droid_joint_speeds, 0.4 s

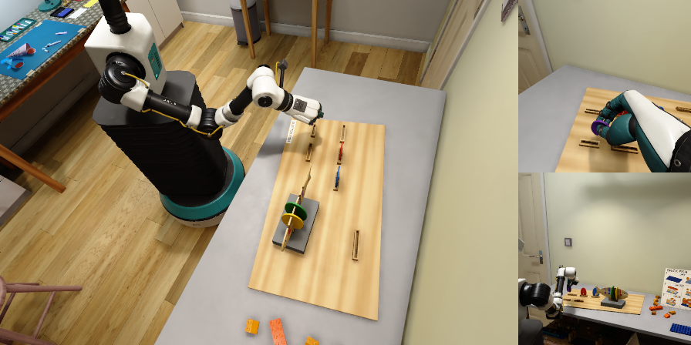R joints 52 -2 94 4 -88 34, 683 -174 140, 25 43 -87, 92 -38 7, 0, tips 16 38 124, 24 52 124, 6 52 125, -9 41 58, -21 39 52. Torso joints 219. Base. Camera 642 -863 864, -15 52 -84, 99 7 -14

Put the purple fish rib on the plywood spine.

[0.07, 0.00, 0.09, -0.58, -0.11, 0.39, 1.00, 0.000, 0.000, 0.000, 0.000, 0.000, 0.000, 0.000, 0.000, 0.000, -0.002, 0.002, -0.002, -0.001, 0.002, -0.002, 0.000, 0.000, 0.000, 0.000]
